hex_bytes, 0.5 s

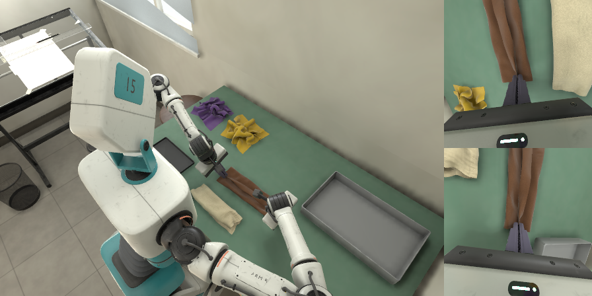R 147 1001 502, 13 94 32, 69 -31 65, 3. L -68 1001 707, 26 95 19, -69 32 -65, 3. Base. Camera 1025, -6 76 65, 100 7 0

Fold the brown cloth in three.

80B822831B5D68083FF778037DB8284A67987F8F7B800800800
